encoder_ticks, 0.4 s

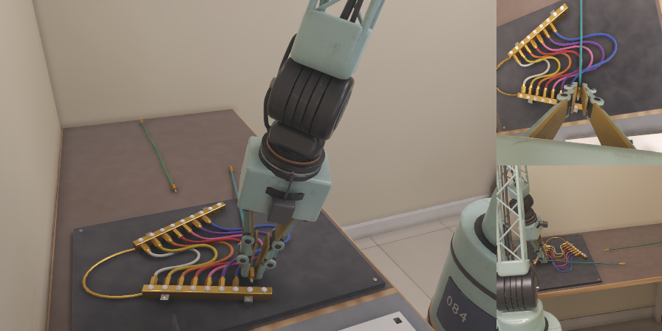R joints 5 24 139 -54 15 158, 548 -121 49, 11 -23 -97, -92 34 -19, 11. Torso joints 7. Base. Camera 751 384 547, -31 -82 -48, -94 34 2
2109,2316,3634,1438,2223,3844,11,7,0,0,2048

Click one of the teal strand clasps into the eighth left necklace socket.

2106,2327,3632,1418,2213,3864,0,7,0,0,2048
